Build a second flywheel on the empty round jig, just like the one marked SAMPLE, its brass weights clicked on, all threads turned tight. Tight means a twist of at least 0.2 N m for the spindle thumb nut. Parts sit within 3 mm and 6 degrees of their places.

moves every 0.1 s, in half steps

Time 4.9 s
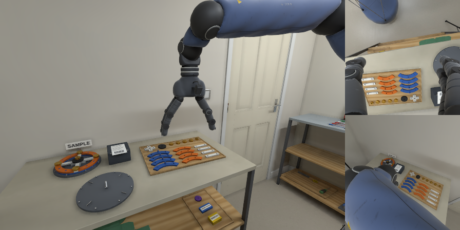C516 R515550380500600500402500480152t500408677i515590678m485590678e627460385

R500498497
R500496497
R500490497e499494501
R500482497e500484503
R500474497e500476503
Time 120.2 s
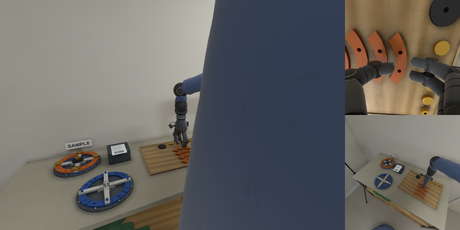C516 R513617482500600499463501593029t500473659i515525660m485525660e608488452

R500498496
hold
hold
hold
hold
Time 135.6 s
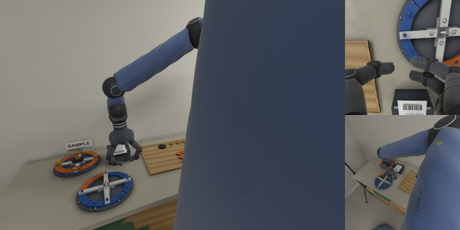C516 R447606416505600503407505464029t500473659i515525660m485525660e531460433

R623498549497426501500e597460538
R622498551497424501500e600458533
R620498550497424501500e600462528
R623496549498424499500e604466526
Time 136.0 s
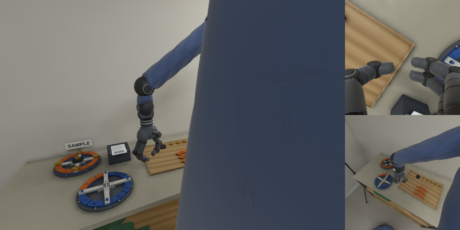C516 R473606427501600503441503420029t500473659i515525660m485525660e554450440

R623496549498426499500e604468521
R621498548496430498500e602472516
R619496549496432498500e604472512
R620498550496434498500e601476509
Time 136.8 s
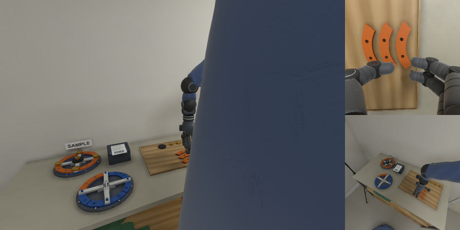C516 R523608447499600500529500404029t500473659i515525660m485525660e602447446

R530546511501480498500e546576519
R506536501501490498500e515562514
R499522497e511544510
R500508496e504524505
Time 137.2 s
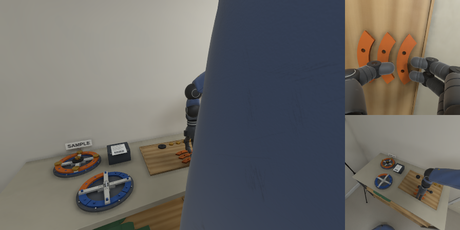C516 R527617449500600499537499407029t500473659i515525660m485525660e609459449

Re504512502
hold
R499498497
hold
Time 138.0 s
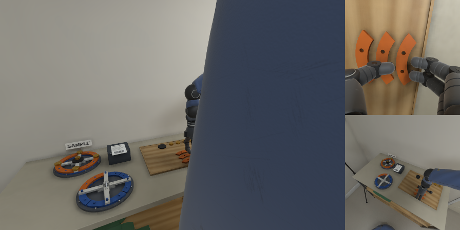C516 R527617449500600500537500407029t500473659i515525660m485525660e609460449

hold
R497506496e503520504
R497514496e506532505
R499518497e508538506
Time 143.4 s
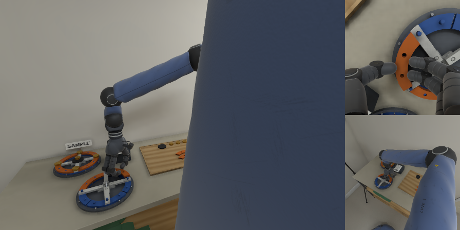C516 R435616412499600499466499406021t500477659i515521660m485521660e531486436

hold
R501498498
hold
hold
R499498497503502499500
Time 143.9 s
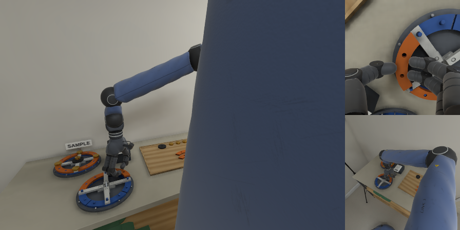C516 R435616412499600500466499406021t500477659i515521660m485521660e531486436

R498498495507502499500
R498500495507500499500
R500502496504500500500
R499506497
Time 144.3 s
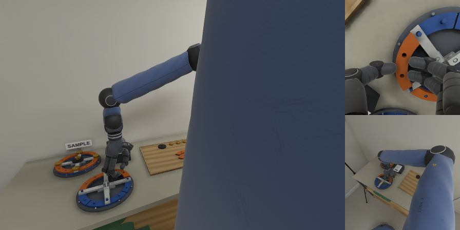C516 R435617412499600503466503406021t500477659i515521660m485521660e530486435

R499506497
R499506497
R499506497
R499504497
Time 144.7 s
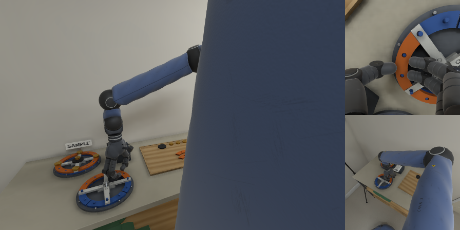C516 R435619412499600503465503406021t500477659i515521660m485521660e529487435

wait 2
R499500497t500506497i500495498m500495498
Rt500502499i500498499m500498499
Rt500499500i500501500m500501500
Rt500498500i500502500m500502500
R501496498t500496500i500504500m500504500
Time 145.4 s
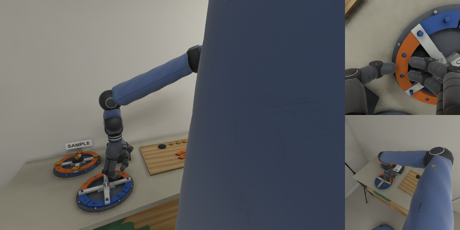C516 R435619412499600503465503406023t500476659i515522660m485522660e529488435

R502492496i500504500m500504500
R500482496i500502500
R501470498
R512452506500496500500
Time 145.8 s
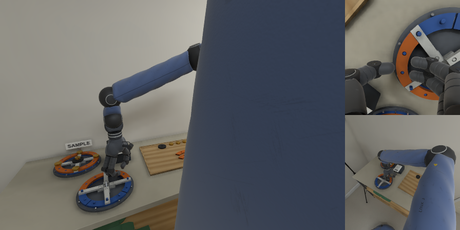C516 R435616412499600504465503406029t500473659i515525660m485525660e530486436

R532442516500490500500
R566448534498484499500e566454529
R594466550498480499500
R610484561498476499500
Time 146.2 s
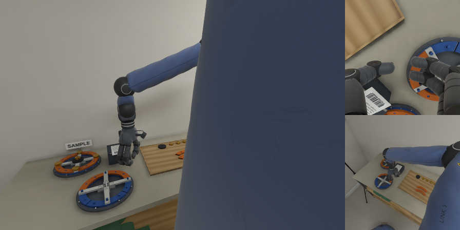C516 R451606421498600503478503403029t500473659i515525660m485525660e544476442

R614494563499474497500
R612496562499472497500e605484531
R611496559498472499500e606480525
R612498557496472498500e608486521
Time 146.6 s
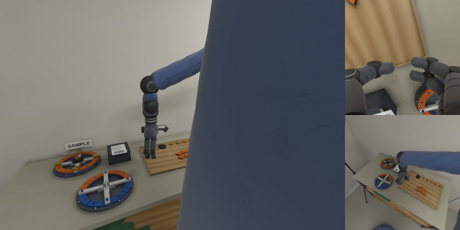C516 R476606434498600502499502400029t500473659i515525660m485525660e569472449

R615498561497470496500e613486517
R614496563499470497500e611486512
R613498560499472497500e606492507
R611498559499474497500e602490503
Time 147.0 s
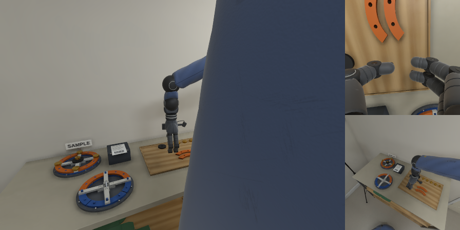C516 R501606447499600500521501402029t500473659i515525660m485525660e593469451

R608504557499476497500e601498500
R597512552501480498500e587502497
R582522542501484498500e572528499
R552534526499488497500e555554503
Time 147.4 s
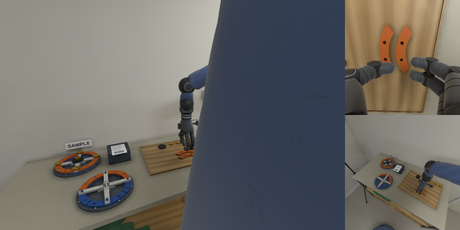C516 R520610458500600500534500406029t500473659i515525660m485525660e613470450

R525544513499492497500e522552505
R508538502e503530504
R499522497
R498508495502500501500
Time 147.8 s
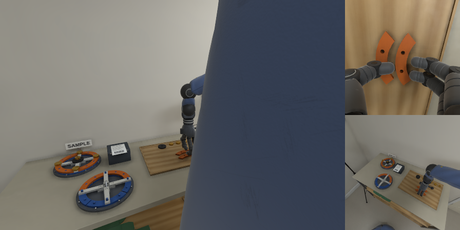C516 R522617459500600499537499407029t500473659i515525660m485525660e615477451

hold
hold
hold
hold
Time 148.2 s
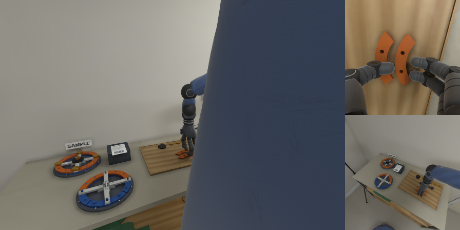C516 R522617459500600500537500407029t500473659i515525660m485525660e616477451

hold
hold
R497496496
hold
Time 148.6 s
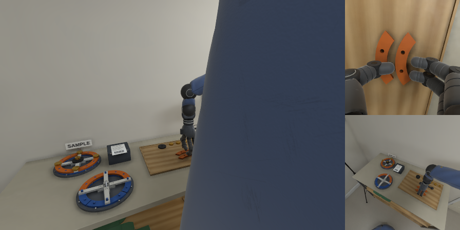C516 R522617459500600500537500407029t500473659i515525660m485525660e615477451

hold
hold
R500504500
R500512500
R501518498
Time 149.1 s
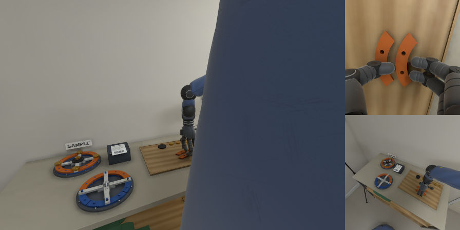C516 R522619459500600500537500407029t500473659i515525660m485525660e615478451

R499518497
R499514497
R499506497
hold
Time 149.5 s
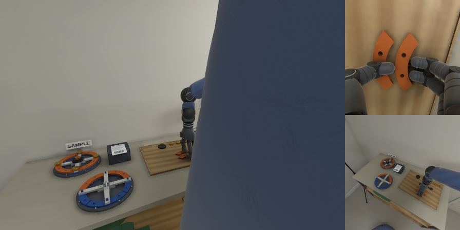C516 R522622459500600500537500407029t500473658i515525660m485525660e614480451

hold
R501502494t500506500i500495500m500495500
R502502492
R503500490i500495500m500495500
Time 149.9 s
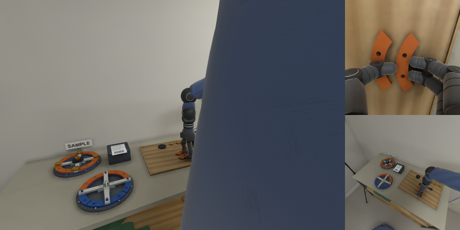C516 R522622459500600500537500407022t500478658i515522661m485522661e615481451

R503500490t500498500i500499499m500499499
Rt500501499i500498499m500498499
Rt500504498i500496498m500496498
Rt500502499i500498499m500498499
Rt500503499
hold
Ri500497499m500497499
Rt500505499i500496499m500496499
hold
R499496497t500506497i500495498m500495498
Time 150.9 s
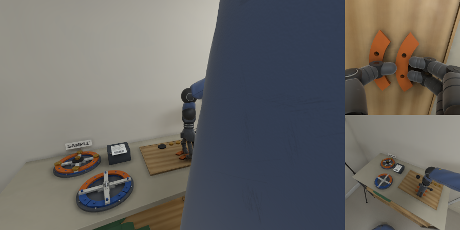C516 R523622458500600500537500407021t500477658i515521660m485521660e615481451

R499488497
R499474497500502500500t500507497i500494498m500494498
R496448494500512500500
R488430485501524498500e504470497
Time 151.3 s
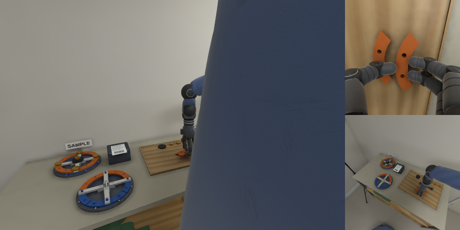C516 R523617458500600500533500406021t500477658i515521661m485521661e617478451

R461432458501540498500e475474501
R433446432501554498500e446484504
R417468417500564500500e428502506
R415486412498568499500e419516506
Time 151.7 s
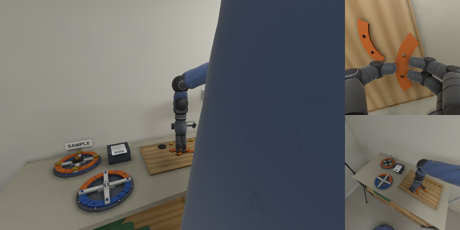C516 R510606446500600501497501400021t500477659i515521661m485521661e607474451

R417494413498572499500e417522505
R420496414500574500500e414526501
R422496415500574500500e420526499
R421498417500576500500e417528496
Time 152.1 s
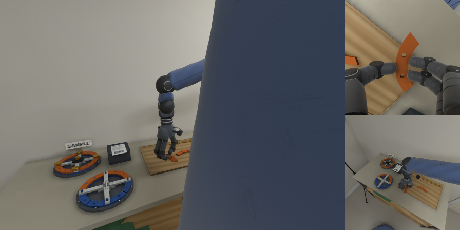C516 R491606426500600500439500420021t500477659i515521661m485521661e588478452

R420498419500576500500e416528493
R421498417500576500500e412530489
R421496417500576500500e411526486
R416498410500578500500e403532480
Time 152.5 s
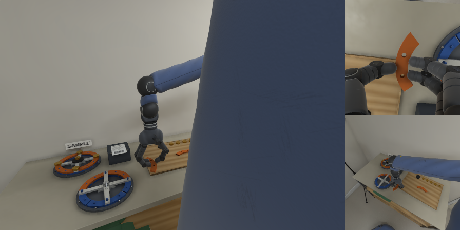C516 R473605409501600500406500466021t500477659i515521661m485521661e568484449

R411498405502576501500e393512472
R413504406500572500500e379470456
R416500414501564503500e389458454
R429512423500554500500e410500461
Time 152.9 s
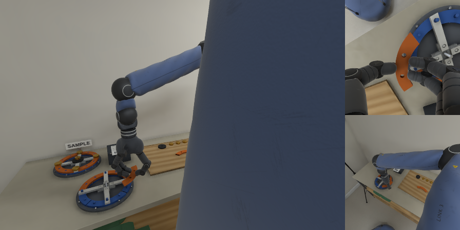C516 R455607390501600500401501516021t500477659i515521661m485521661e542480441

R443518440499542502500e438530473
R468538461499528502500e462542483
R485538481501516503500e483536494
R495530493
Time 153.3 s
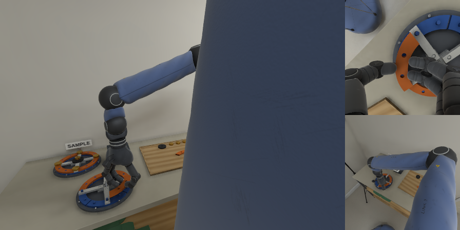C516 R448614383500600500406500534021t500477659i515521661m485521661e532486436

R499518497500502500500
R499506497
hold
hold
hold
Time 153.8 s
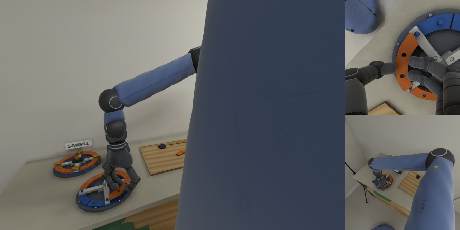C516 R448616383500600500406501535021t500477659i515521661m485521661e531489436

hold
hold
R501498498
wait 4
R502498496
R502500496
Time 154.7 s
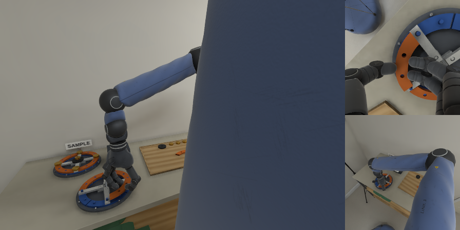C516 R449616383500600500406501535021t500477659i515521661m485521661e531489436

R500504496
R499508497
R499508497
R499508497
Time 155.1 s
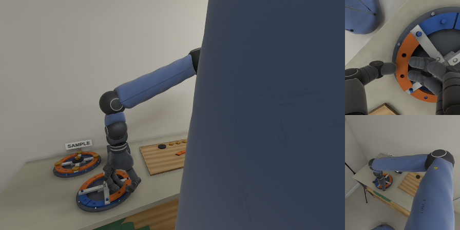C516 R448618383501600500406501535021t500477659i515521661m485521661e531490436

R499508497
R499506497
hold
hold
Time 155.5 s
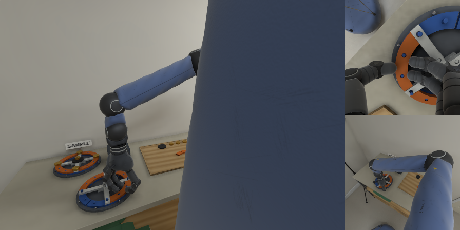C516 R448619383500600500406501535021t500477659i515521661m485521661e531491436

R502500496
Rt500503499i500498499m500498499
Rt500499500i500501500m500501500
R499498497t500498500i500502500m500502500
R499496497t500496500i500504500m500504500
R499492497i500504500m500504500
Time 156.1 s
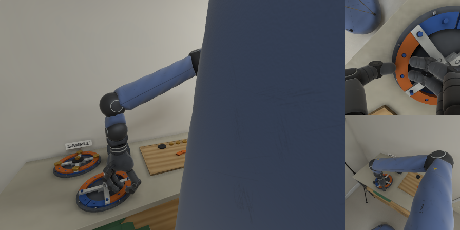C516 R449619383500600500406501535025t500475659i515523661m485523661e531491436

R499482497
R500472500500498500500
R509454509500488500500
R521442524500476500500m500500499e533450515
